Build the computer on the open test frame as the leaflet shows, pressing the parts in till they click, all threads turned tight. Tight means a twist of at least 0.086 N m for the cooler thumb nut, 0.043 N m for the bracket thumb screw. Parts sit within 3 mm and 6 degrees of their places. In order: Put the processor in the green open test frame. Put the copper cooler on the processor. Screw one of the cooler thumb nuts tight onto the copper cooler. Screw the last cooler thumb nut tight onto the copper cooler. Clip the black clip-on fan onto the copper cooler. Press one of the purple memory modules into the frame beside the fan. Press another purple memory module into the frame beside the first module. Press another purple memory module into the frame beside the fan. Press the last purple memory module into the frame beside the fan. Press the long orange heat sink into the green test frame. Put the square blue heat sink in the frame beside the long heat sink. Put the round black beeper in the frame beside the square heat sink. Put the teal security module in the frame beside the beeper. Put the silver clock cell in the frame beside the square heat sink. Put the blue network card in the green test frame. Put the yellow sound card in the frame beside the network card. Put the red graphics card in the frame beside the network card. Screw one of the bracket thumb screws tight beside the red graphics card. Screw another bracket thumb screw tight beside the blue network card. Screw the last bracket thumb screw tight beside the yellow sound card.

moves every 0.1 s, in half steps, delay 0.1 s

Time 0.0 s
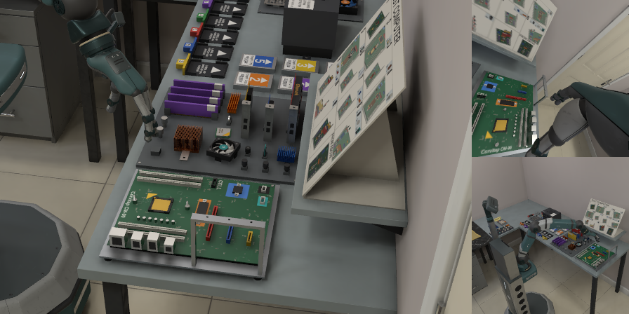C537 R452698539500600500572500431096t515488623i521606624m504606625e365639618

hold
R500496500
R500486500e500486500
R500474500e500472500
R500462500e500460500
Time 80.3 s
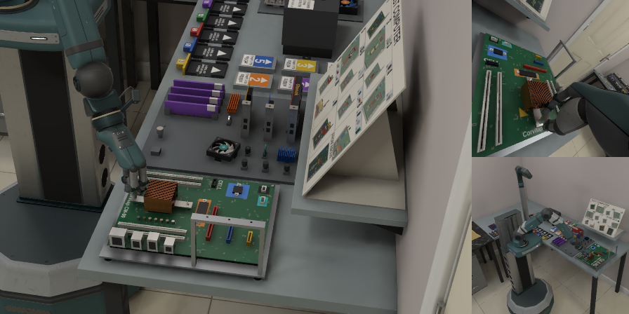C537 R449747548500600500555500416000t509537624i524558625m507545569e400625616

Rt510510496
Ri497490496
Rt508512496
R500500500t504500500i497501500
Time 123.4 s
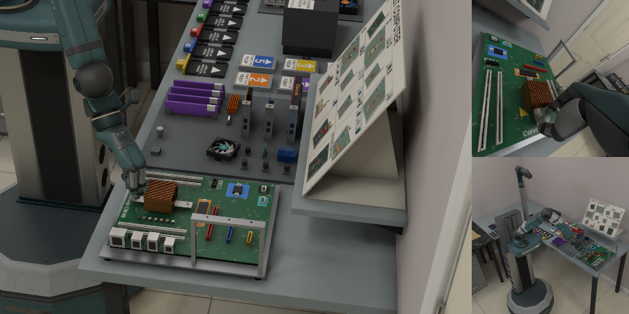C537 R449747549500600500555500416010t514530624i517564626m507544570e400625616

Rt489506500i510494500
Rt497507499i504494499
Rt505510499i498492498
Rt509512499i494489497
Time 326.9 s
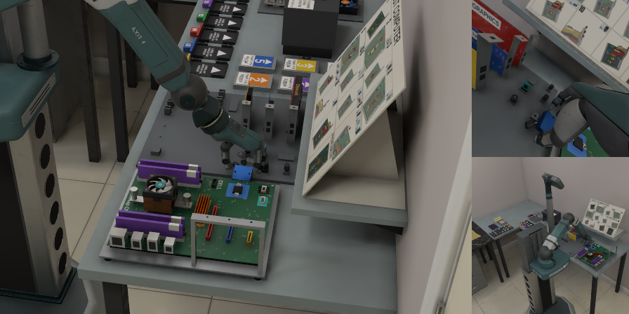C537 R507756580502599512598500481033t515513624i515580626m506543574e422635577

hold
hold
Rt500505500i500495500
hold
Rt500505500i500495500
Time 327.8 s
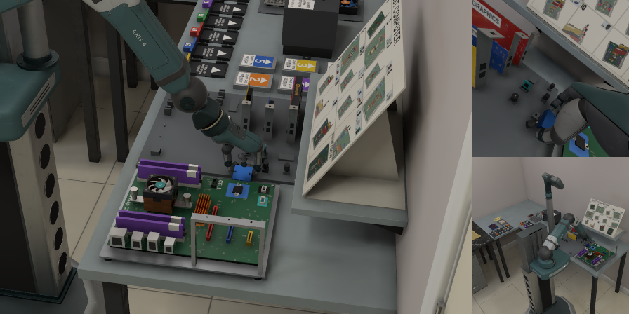C537 R507757580502599512598500481023t515520625i515572626m506543574e422636577

Rt501506499i501494499m500500498
Rm500500497
Rt500507499i500494499m500500497
Rm500500497
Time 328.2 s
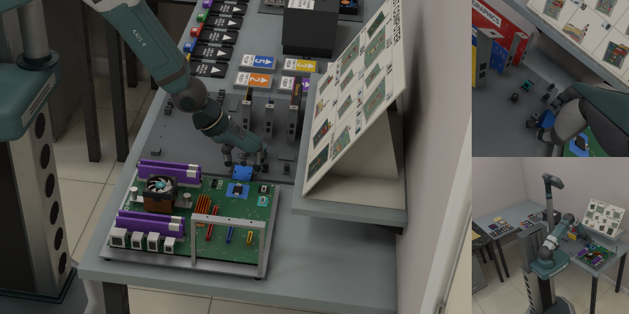C537 R507757580502599512598500481022t515520624i515571626m506543572e422636577

Rm500500497
Rm500500497
hold
Rt501506499m500500497
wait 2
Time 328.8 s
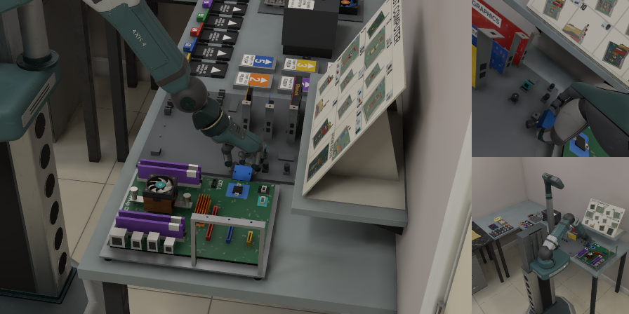C537 R507757580502599512598500481022t515520624i515571626m506543567e422636577

R500496500
R500492500
R500486500
R498482501
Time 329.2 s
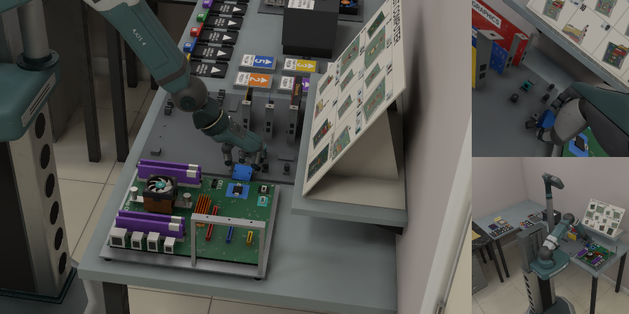C537 R507756580502599512598500481022t515520624i515571626m506543566e422635577

R498480501
R500478500
R500476500
R500474500
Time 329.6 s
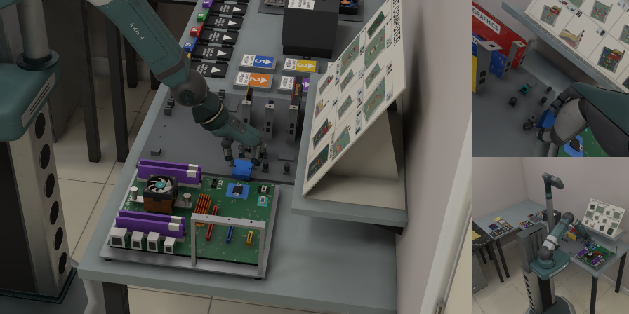C537 R507752580502599512598500481022t515520624i515571626m506543566e420632577

R500470500
R500470500
R500470500t499506499i501493499m500501499
R498474501
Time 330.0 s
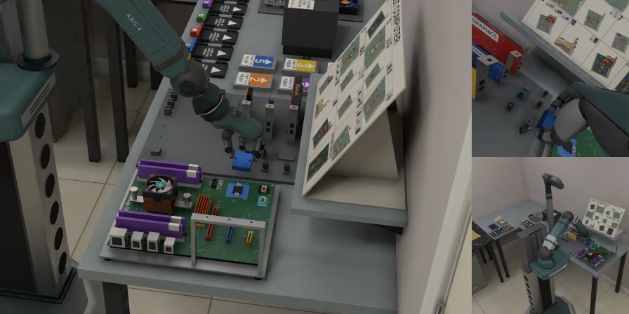C537 R507747580502599512598500481022t515520624i515571626m506543566e418629577

R498480501
R500488500
R500494500
hold
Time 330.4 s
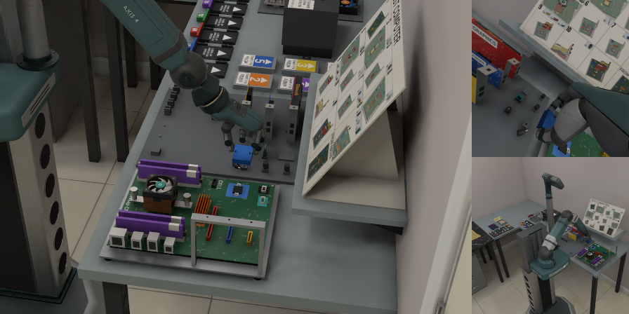C537 R507743580502599512598500481022t514520624i515571626m506544565e416626577

hold
hold
R473498507500500500500
R446496515500498500500
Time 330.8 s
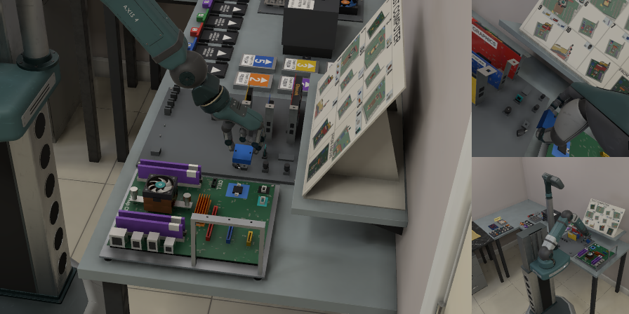C537 R507742580502599512598500481022t514520624i515571626m506544565e416626577

R422494525500496500500
R410494528500494500500
R410494528
R420494525500496500500
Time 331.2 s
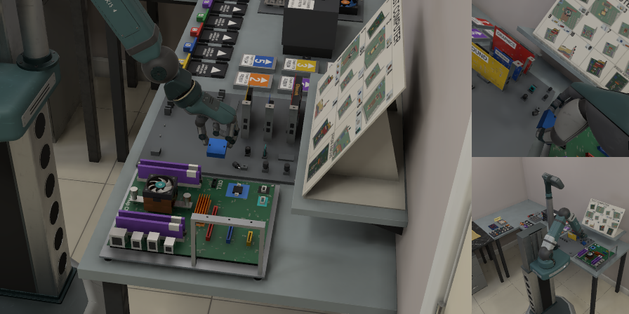C537 R490741584502599512599500484022t514520624i515571626m506544565e410619579

R440496521501496502500
R461498515
R480500509
R493500504500498500500
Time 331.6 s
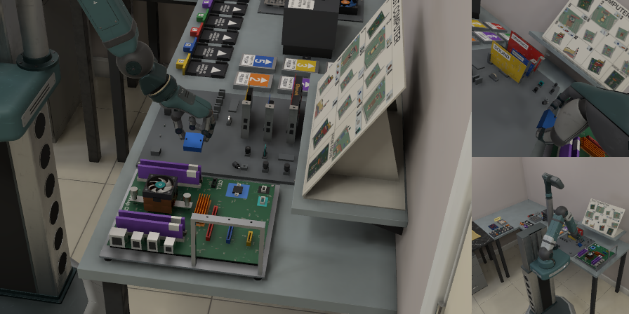C537 R479741588502599512599500486022t514520624i515571626m506544565e404613580

hold
hold
hold
B495500500
B485500500
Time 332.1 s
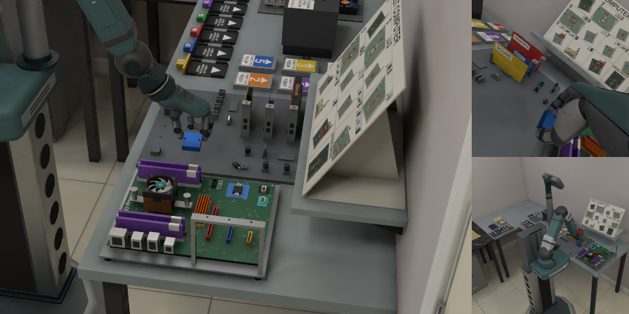C537 R479741588502599512599500487022t514520624i515571626m506544565e404613581

B474500500
B464500500
B455500500
B446500500
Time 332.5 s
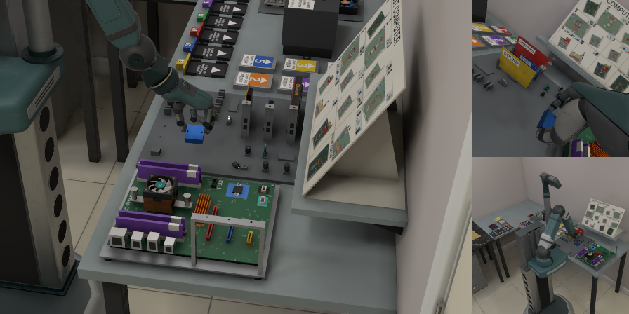C537 R481741600502599512599500487022t514520624i515571626m506544565e407613595

B439500500
B434500500
Rt501506500 B431500500
B429500500
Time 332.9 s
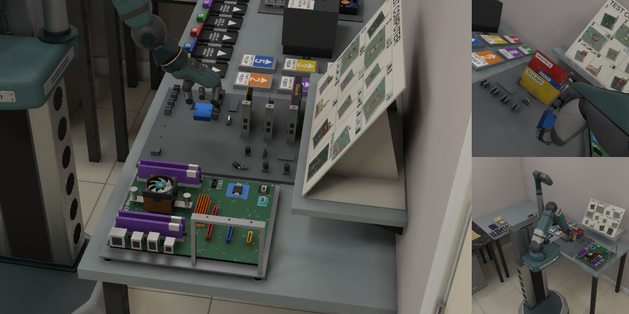C537 R484741622502599512599500487022t514520624i515571626m506544565e410613614

B429500501
B430500501
B433500500
B438500500
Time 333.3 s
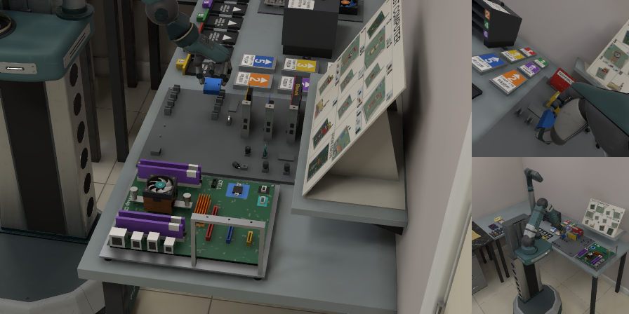C537 R490741654502599512599500487023t515520625i515570626m506544565e416613649

B445500500
B453500500
B462500500
B472500500
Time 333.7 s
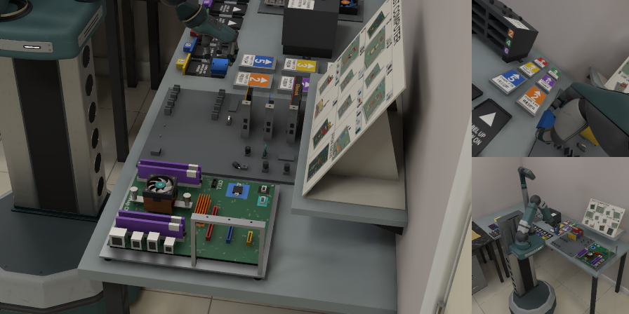C537 R493741674502599512599500487023t515520625i515570626m506544565e418613666

B483500500
B493500500
hold
hold
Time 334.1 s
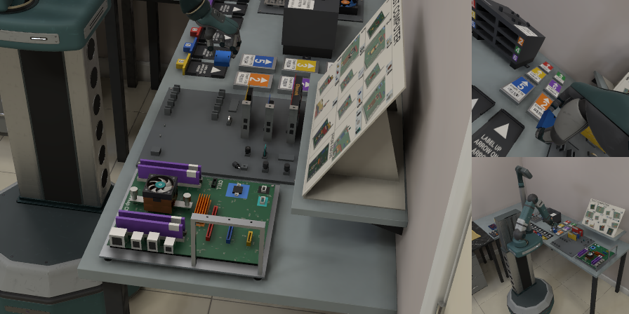C537 R494741682502599512599500487023t515520625i515570626m506544565e420613674

hold
R499500498500502500500
R496500487503508497500
R494500475508516491500
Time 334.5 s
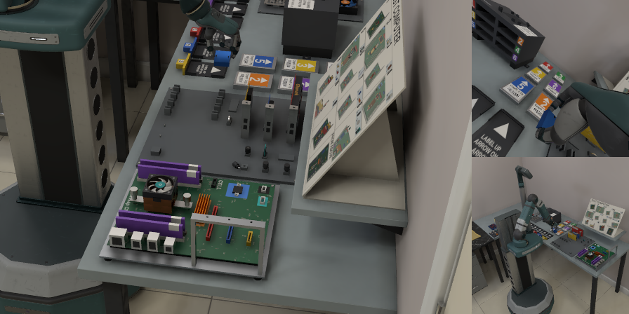C537 R494741681502599513599500486023t515520625i515570626m506544565e420613673

R492500463513524488500
R490502455514528485500
R489504451516530484500
R488504449516530484500
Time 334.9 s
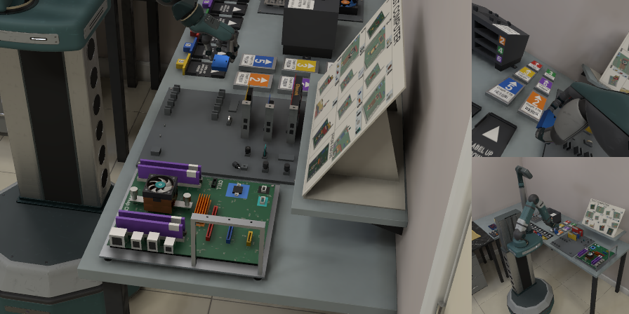C537 R493741675512597519596494472023t515520625i515570626m506544565e420613671

R488502449517530482500
R488502447517530482500
R488504447517530482500
R490506449517528482500
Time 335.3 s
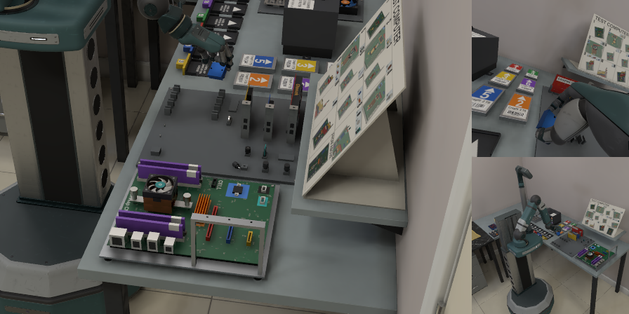C537 R492741664531591527585487448023t515520625i515570626m506544565e422615664

R488506449517528482500
R488504447517528480500
R488504447517526480500
R488504447517526480500
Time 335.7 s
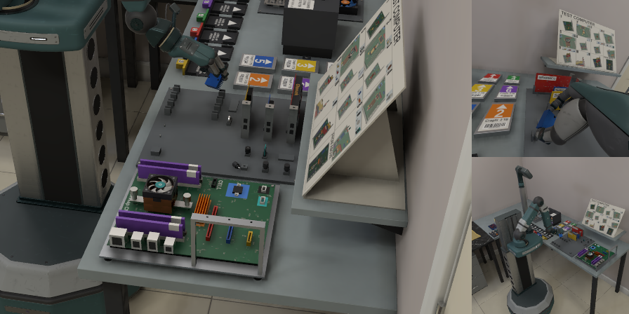C537 R490742654548582531570484431023t515520625i515570626m506544565e425619658

R488506447518526478500
R488506447518526478500
R488506447518524478500
R488506447517524476500
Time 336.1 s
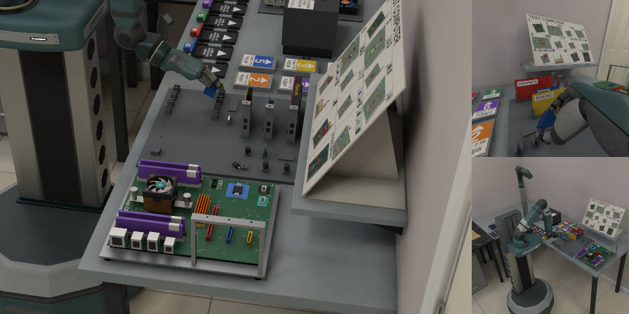C537 R488742643566569530554485417023t515520625i515570626m506544565e429626651

R488506447517524476500
R490506447517522476500
R490506447517522474500
R487506445519522473500
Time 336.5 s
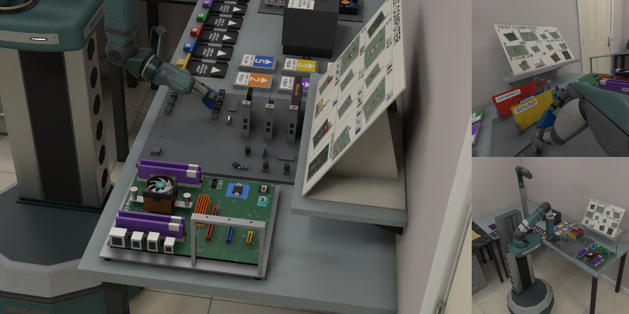C537 R487743634579555527539488409023t515520625i515570626m506544565e431632646

R487508445519520473500
R489508445518520471500
R489508445516518472500
R489510445514516472500
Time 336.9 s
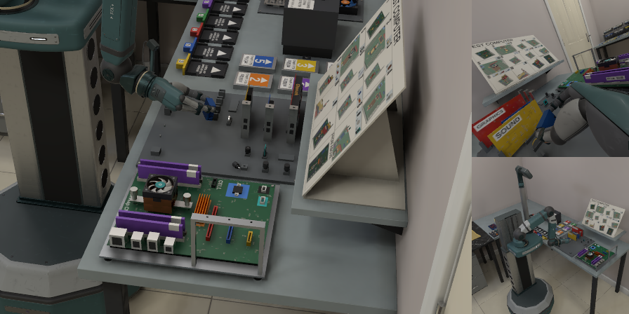C537 R485744623591535520524494403023t515520625i515570626m506544565e433642638

R489518445512516477500
R490526447510514484500
R491526457504510492500
R492522469501506497500
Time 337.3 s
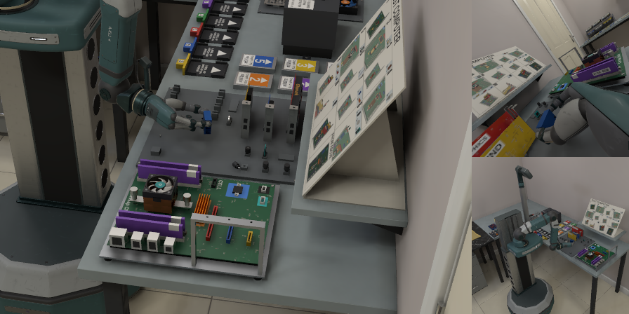C537 R484747611598518511512500401023t514520625i515570626m506544565e433653630

R495514483500504500500
R498504492
hold
hold
